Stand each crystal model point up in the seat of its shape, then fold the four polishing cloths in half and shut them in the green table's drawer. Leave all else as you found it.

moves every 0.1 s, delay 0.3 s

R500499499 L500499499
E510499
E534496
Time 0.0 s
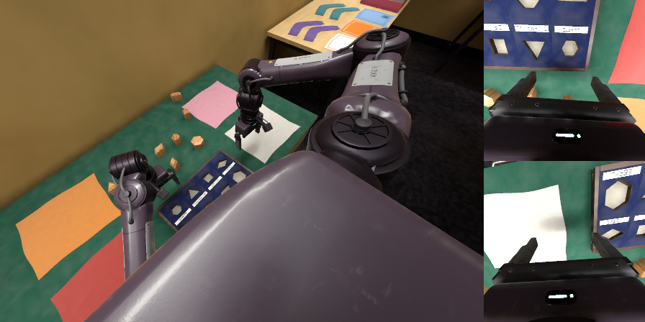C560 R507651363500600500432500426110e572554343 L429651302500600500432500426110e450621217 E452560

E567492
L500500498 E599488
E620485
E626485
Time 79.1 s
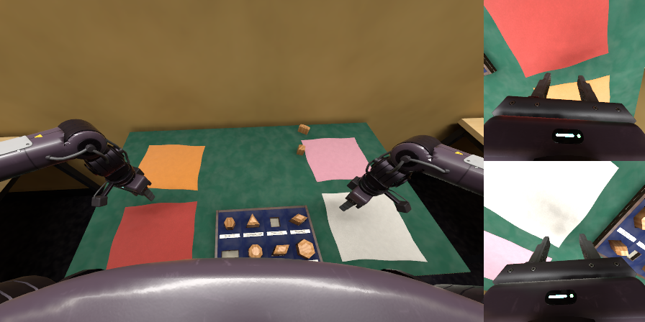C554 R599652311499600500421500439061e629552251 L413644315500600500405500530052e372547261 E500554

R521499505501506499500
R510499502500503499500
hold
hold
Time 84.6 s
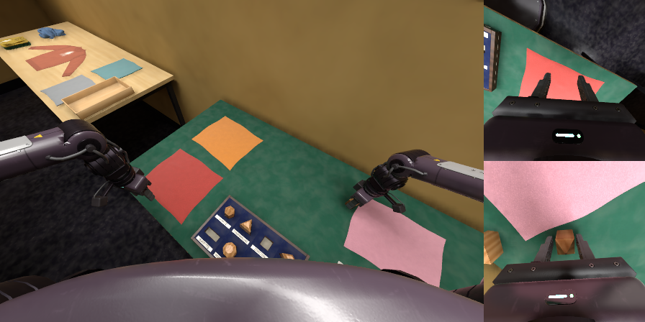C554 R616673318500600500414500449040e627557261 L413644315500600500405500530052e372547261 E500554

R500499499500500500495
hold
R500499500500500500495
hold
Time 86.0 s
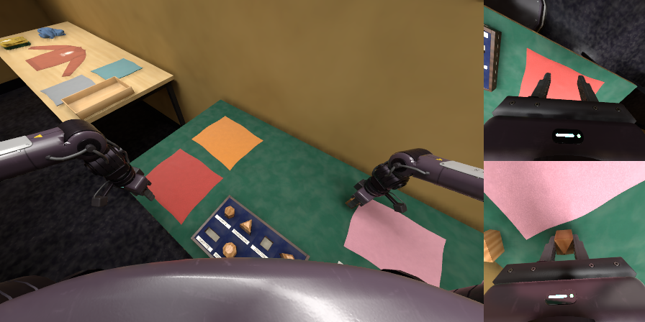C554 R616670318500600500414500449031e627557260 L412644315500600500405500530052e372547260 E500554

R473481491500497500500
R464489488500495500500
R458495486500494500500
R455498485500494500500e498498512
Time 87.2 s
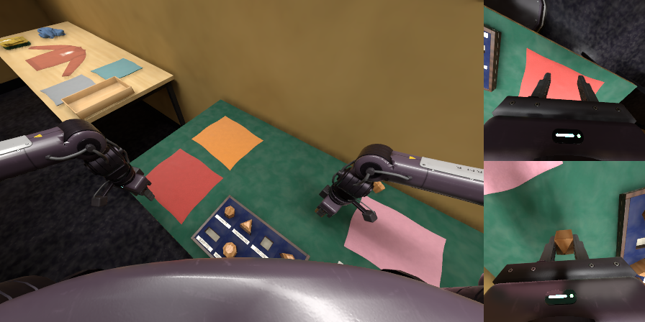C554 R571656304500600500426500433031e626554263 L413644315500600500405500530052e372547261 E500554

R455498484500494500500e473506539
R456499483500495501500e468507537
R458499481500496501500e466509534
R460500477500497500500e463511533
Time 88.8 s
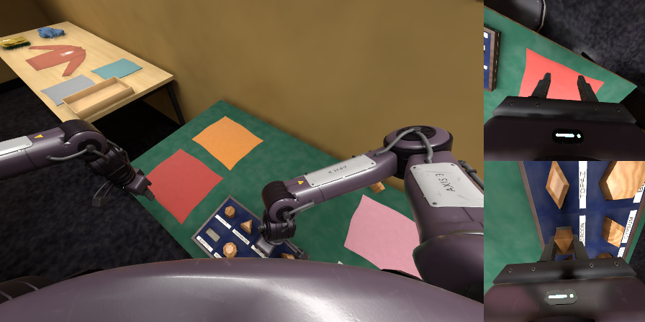C554 R522664280500600500437500423031e587568303 L413645315500600500405500530052e372547261 E500554

hold
R502500499
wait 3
R502500499
R503501498499499500500
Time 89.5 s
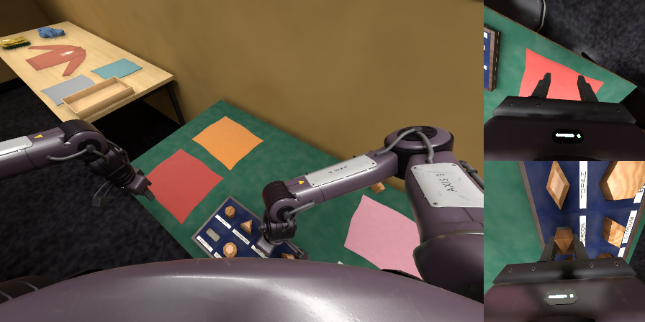C554 R523664280500600500437500423031e587568303 L413645315500600500405500530052e372547261 E500554

R503502497
R502503498
R501504499
R501504499
R500504499
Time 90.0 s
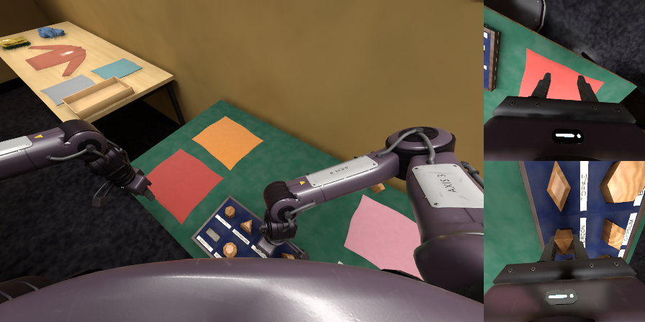C554 R523665280500600499437499422031e588568303 L413645315500600500405500530052e372547261 E500554

R500504499
R501504499
R501504499
R501503499
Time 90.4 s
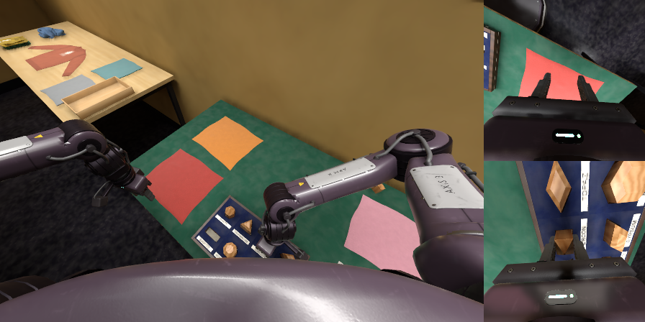C554 R523667280500600499437499422031e588570302 L413645315500600500405500530052e372547261 E500554

R501503499
R501503499
R501503499
hold
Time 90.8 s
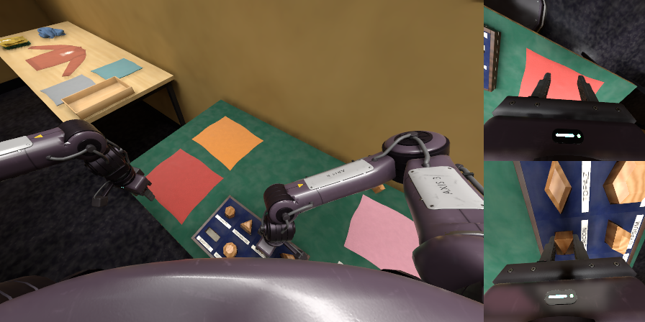C554 R523669280500600499437499422031e588571302 L413645315500600500405500530052e372547261 E500554

R501499499
hold
R501500499
hold
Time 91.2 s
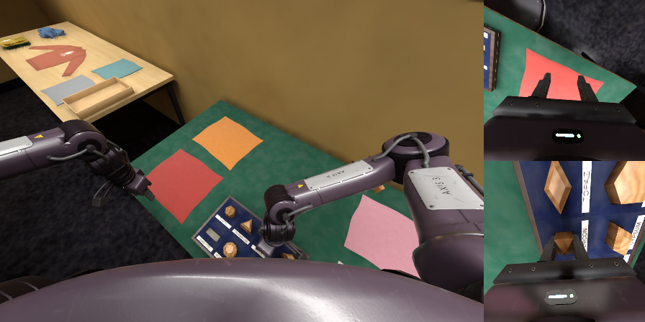C554 R523669280500600500437500422031e588571302 L413645315500600500405500530052e372547261 E500554

hold
hold
R500500499500500500513
hold
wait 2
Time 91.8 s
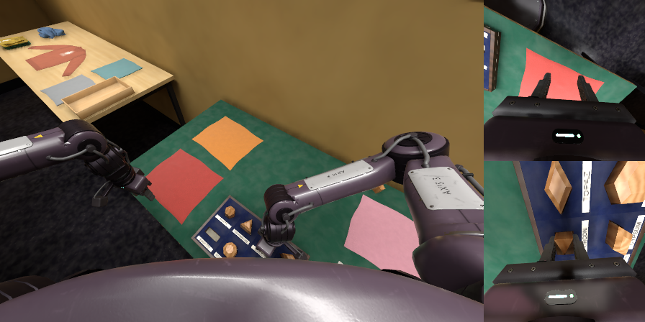C554 R523669280500600499437500422031e588571302 L413645315500600500405500530052e372547261 E500554

hold
hold
R502491499
R502482499
R503472501
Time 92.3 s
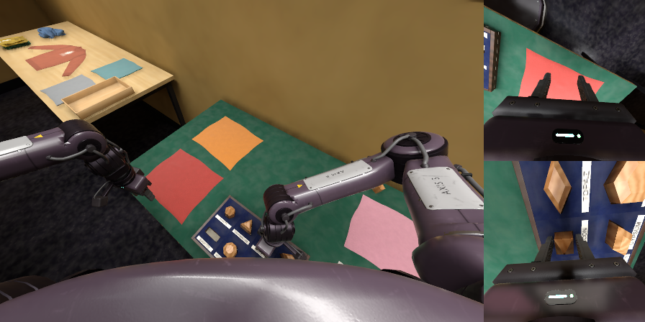C554 R523669280500600499437500422044e588571302 L413645315500600500405500530052e372547261 E500554

R506466503e506471504
R515470509e516465499
R524480515500500500500e528470489
R532490522
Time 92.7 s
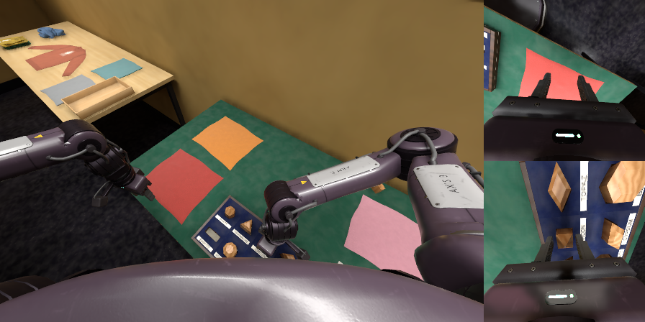C554 R524662280500600499437500422044e589567303 L413645315500600500405500530052e372547261 E500554

R537496526
R541499526500502500500
R543500525500503500500
R544500522500505500500
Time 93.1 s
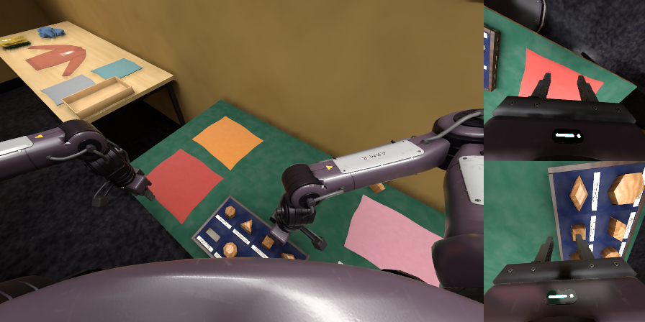C554 R533652287500600500437500422044e600555298 L413645315500600500405500530052e373547261 E500554

R545500520501506500500
R546501518501507500500
R547501518500508500500
R546501518500508499500
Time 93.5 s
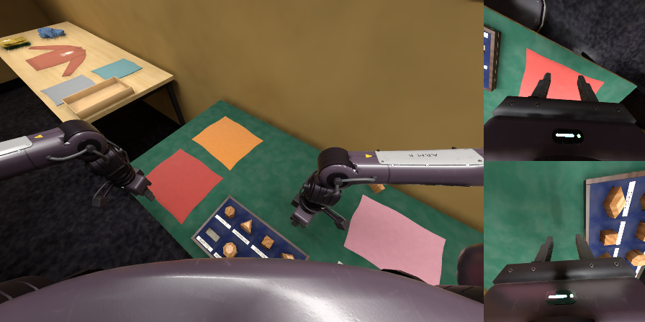C554 R551652298499600499434499425044e616552282 L413645315500600500405500530052e372547260 E500554

R546500518500507499500
R546500518500507500500
R545500518500508500503
R545500518501508500500
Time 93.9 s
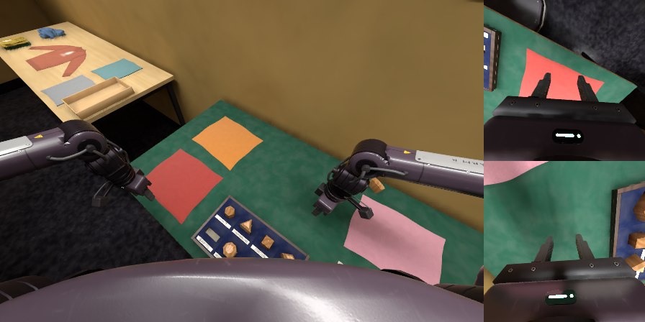C554 R572653307499600500426499433044e625551267 L413644315500600500405500530052e372547261 E500554

R546501518501508499500
R546501518500507499500
R545500519500507500500e499497504
R545500518500508500500e498496508
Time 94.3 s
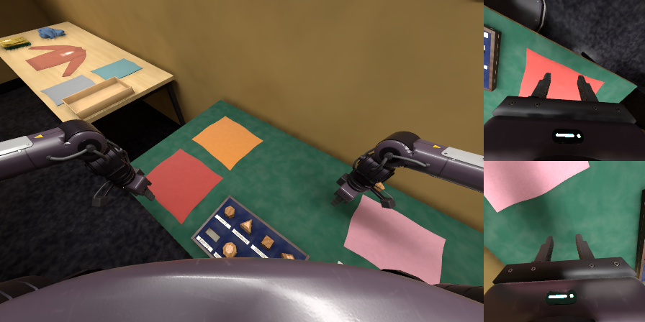C554 R592653315499600500418499442044e628552258 L413645315500600500405500530052e372547261 E500554

R545500518500508499500
R545500518501507499500
R545500518501507500500
R545500518500508500500
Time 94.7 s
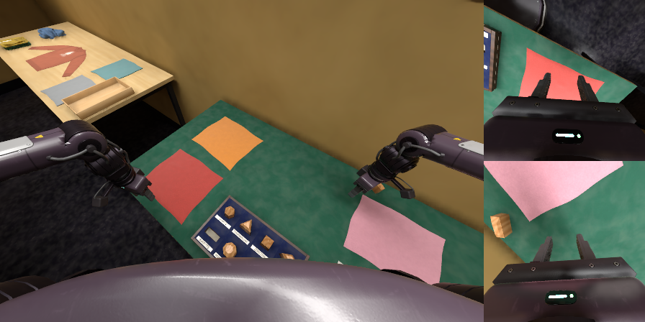C554 R613654324499600499412499452047e627551259 L413645315500600500405500530052e372547261 E500554

R544500518500508499500
R540502516501507499500
R535504513501506499500
R524506509500504499500
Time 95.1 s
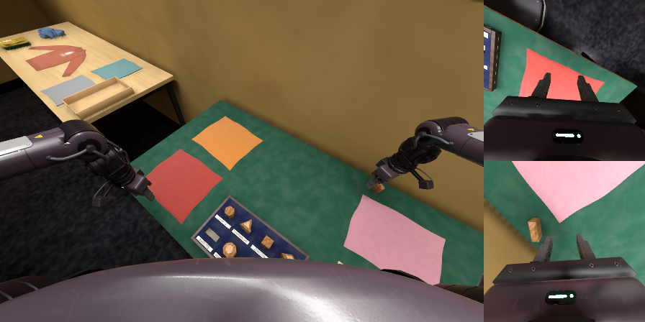C554 R633654332499600500407499462047e625552266 L412644315500600500405500530052e372547261 E500554

R513506505
R505503501
R501500499
hold
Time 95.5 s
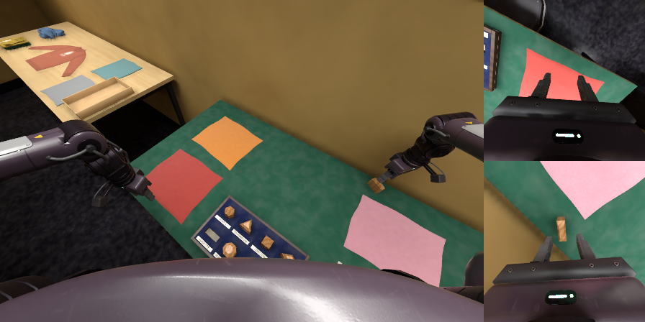C554 R648656338499600500404499471047e619555276 L412644315500600500405500530052e372547260 E500554

hold
hold
hold
hold
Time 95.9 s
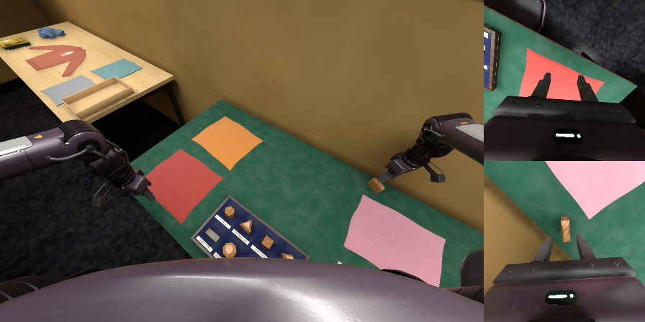C554 R650658339500600500404500471047e618556278 L412644315500600500405500530052e372547260 E500554

R498499498
hold
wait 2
R499503499500501500500
R499509498
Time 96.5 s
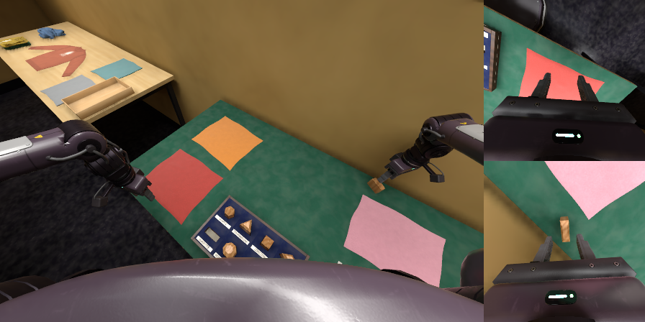C554 R649658339500600500404500471047e618556278 L412644315500600500405500530052e372547260 E500554

R499515498
R498520498501500500496
R498522499e492512508
R498522499500500500500e489513511
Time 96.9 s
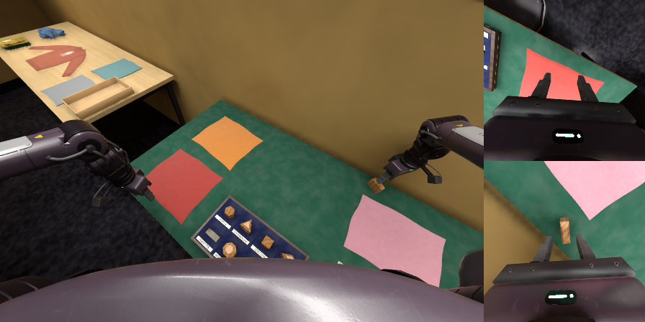C554 R649661339500600500404500472047e618558279 L412644315500600500405500530052e372547260 E500554

R499517499
R499511499
hold
hold
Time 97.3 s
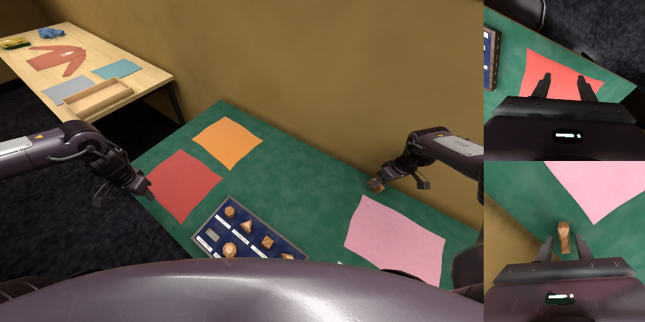C554 R649671339499600500404499472043e615562282 L412644315500600500405500530052e372547260 E500554

R499499498
hold
R499499499500500500495
hold
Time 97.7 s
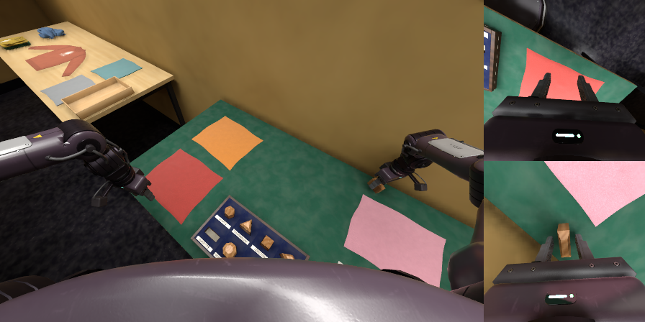C554 R649672339499600500404499472043e614565282 L412644315500600500405500530052e372547260 E500554

hold
hold
hold
R499498498500500500495
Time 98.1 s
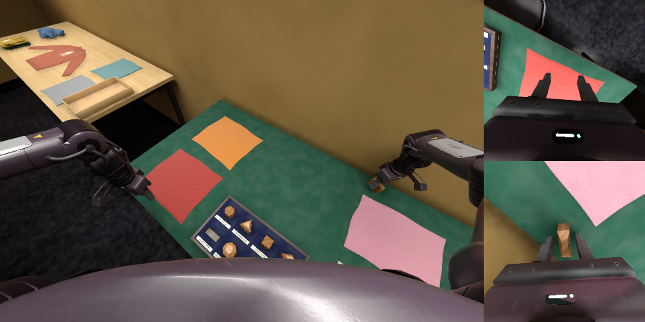C554 R649673339499600500404499472043e614565283 L412644315500600500405500530052e372547260 E500554

hold
R499499499500500500495
hold
R499499499501500500495
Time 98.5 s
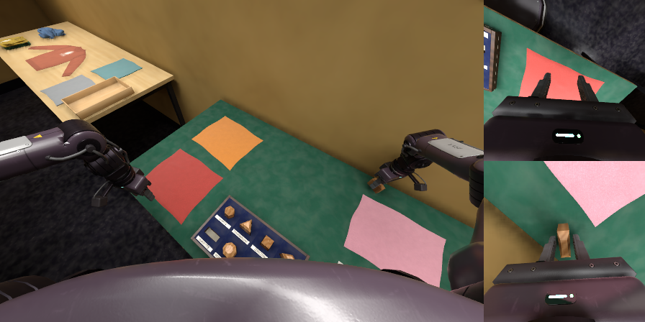C554 R649672339499600500404499472033e614565282 L412644315500600500405500530052e372547260 E500554

hold
R500498498500500499495
hold
R499499499500500500495
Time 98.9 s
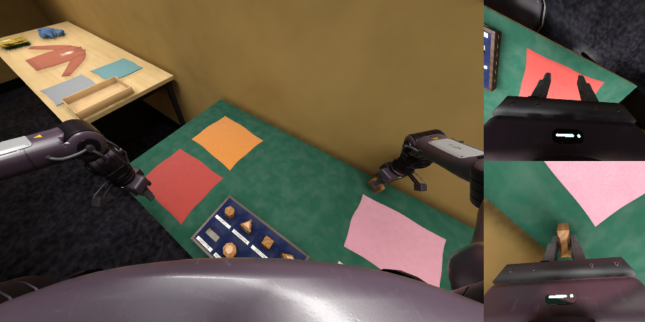C554 R649673339499600501404499472023e614565282 L412644315500600500405500530052e372547260 E500554

hold
R499499498500500500495
hold
R499499498500500500504
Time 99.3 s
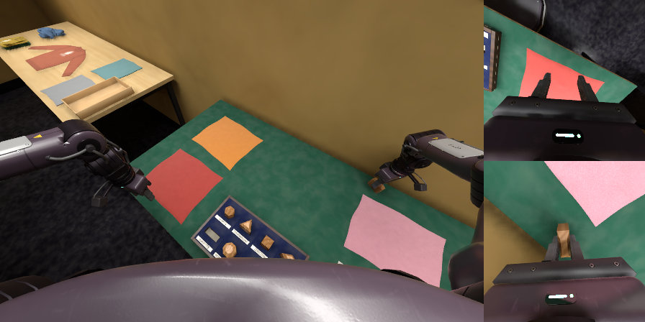C554 R649672339500600500404500472019e614564282 L412644315500600500405500530052e372547260 E500554

hold
hold
R499490498
R497481498
R491473496
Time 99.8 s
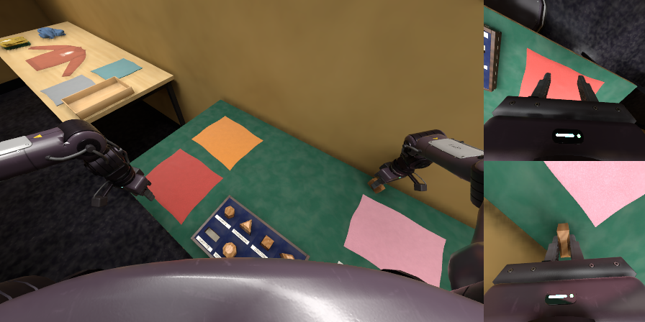C554 R649673339500600500404500472019e614565282 L412644315500600500405500530052e372547260 E500554

R484470494500498500500
R473475492500496500500
R463484491500495500500
R455490490500494500500e508490486
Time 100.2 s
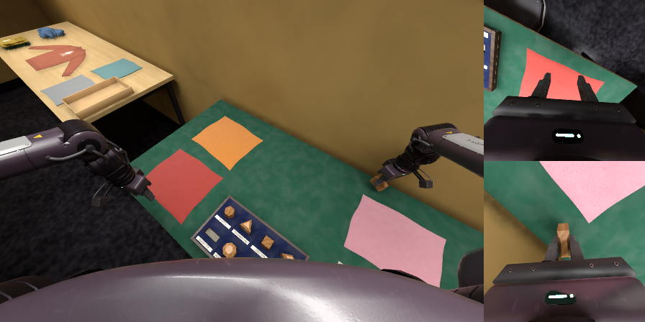C554 R646664338500600500404500471019e618559278 L412644315500600500405500530052e372547260 E500554

R452493490500494501500
R451494491500494501500
R450495490499494500500
R450494490499493500500
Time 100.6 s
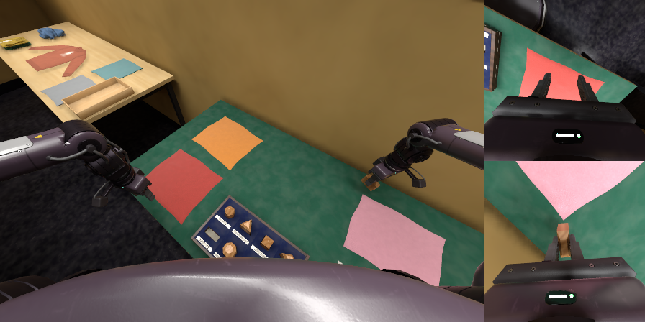C554 R629658334500600501407500463019e623554269 L412645315500600500405500530052e372547261 E500554

R451494490500493501500
R451495490500494501500e497498508
R451495489500494500500e495498512
R451494490500493500500e493499516
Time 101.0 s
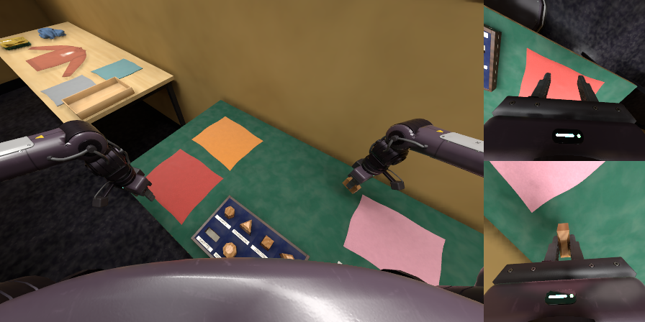C554 R607656331500600500411500454019e625553266 L413645315500600500405500530052e372547261 E500554

R451495490500493500500e491499519
R451495490500493500500e489499521
R451494490500493501500e487500523
R451494490500494501500e484500525
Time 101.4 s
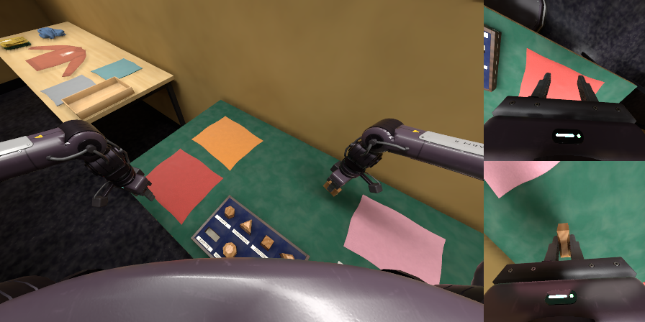C554 R586653326500600500416500445019e623552270 L413645315500600500405500530052e372547261 E500554

R452495490500494500500e481499528
R451494491500493500500
R451494490500493501500
R452495489500494500500
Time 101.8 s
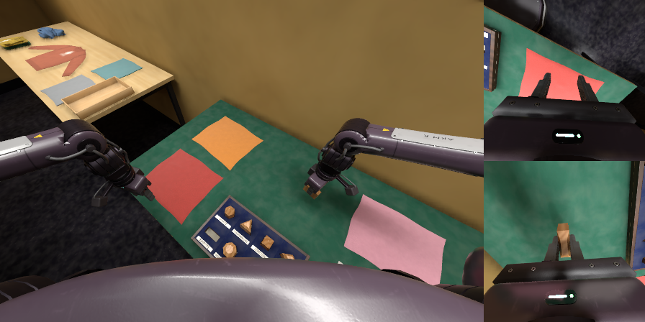C554 R564651322500600500422500437019e618551279 L413644315500600500405500530052e372547260 E500554

R452495490500494500500
R452495490500493500500e464499529
R452495489500493501500
R452495488500494501500e460496525
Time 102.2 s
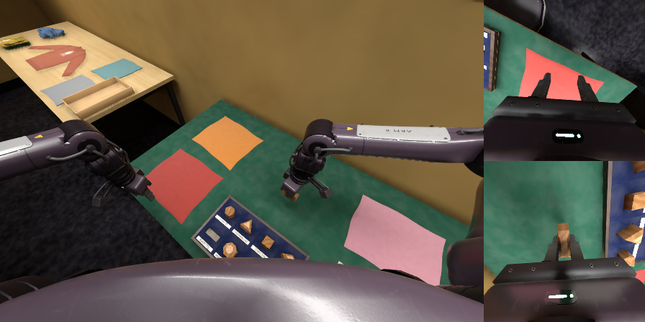C554 R542649318500600500429500430019e607552292 L413645315500600500405500530052e372547260 E500554

R454496485499496500500e456492522
R455497481500498500500e455496518
R457499477
R458499475500499501500e456500511 Le501500502
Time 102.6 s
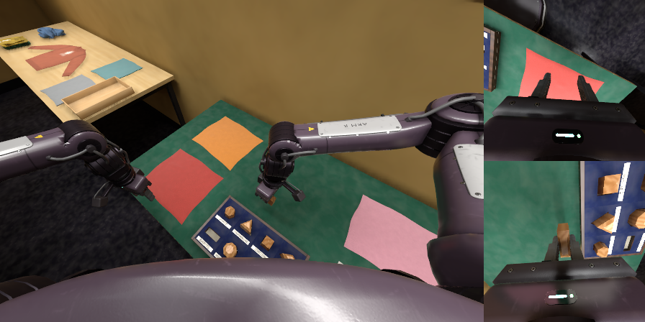C554 R521647314500600500436500423019e591551303 L413645315500600500405500530052e372547260 E500554

R458499475e453493509
R458499475e452498506 Le502500504
R458500475
R459500475
